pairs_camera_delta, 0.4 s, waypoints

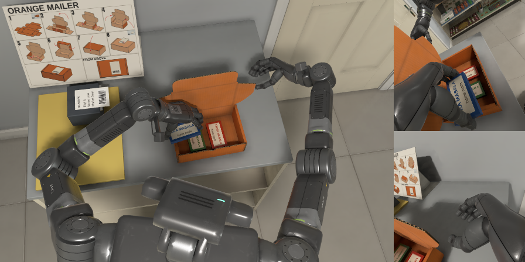R 200 -175 1307, -77 44 46, -27 -88 39, 41, tips 15 19 124, 21 75 125, 4 76 125, -13 76 122, -28 78 109. L -42 0 1228, 4 48 88, -94 32 -13, 96, tips 15 10 124, 20 -104 125, 4 -103 126, -13 -102 121, -28 -100 105. Base. Camera 2048, 2 -42 -91

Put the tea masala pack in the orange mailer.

R: position x=+1 y=+0 z=+0 grip=-1 thumb thumb_x=+0 thumb_y=+0 thumb_z=+0 index index_x=+0 index_y=-1 index_z=+0 middle middle_x=+0 middle_y=+0 middle_z=+0 ring ring_x=+0 ring_y=+0 ring_z=+0 little little_x=+0 little_y=+0 little_z=+0 | L: position x=+77 y=-21 z=+31 rotation rx=+0.4 ry=+3.3 rz=+7.0 grip=-12 thumb thumb_x=-2 thumb_y=-13 thumb_z=+3 index index_x=+0 index_y=+7 index_z=+2 middle middle_x=+1 middle_y=+5 middle_z=+1 ring ring_x=+0 ring_y=+5 ring_z=+1 | base forward=+0 left=+0 turn_left=+0.0
